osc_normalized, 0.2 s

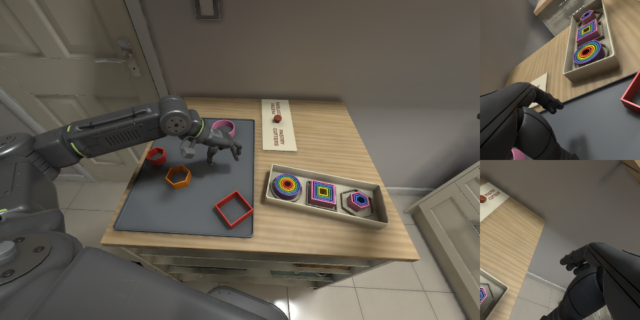R 466 -294 321, 0 0 -100, 100 0 0, 81, tips 13 -10 103, 18 89 104, 3 90 105, -11 90 102, -24 88 86. L 455 185 86, -1 -1 -100, -61 79 0, 70, tips 12 2 105, 20 -79 107, 5 -81 105, -9 -34 55, -18 -33 50. Base. Head 18 51. Camera 125 24 529, 60 20 -77, 32 -95 0

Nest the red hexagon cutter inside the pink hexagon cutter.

[0.000, 0.002, 0.001, 0.000, 0.000, 0.000, -1.00, 0.000, 0.000, 0.000, 0.000, 0.000, 0.000, 0.000, 0.000, 0.000, 0.000, 0.000, 0.000, 0.000, 0.000, 0.000, -0.014, 0.296, -0.003, 0.007, -0.004, -0.037, -0.73, 0.000, 0.000, 0.000, -0.005, -0.010, -0.002, 0.000, 0.000, 0.000, 0.000, 0.000, 0.000, 0.000, 0.000, 0.000, 0.000, 0.000, 0.000, 0.000, 0.000]
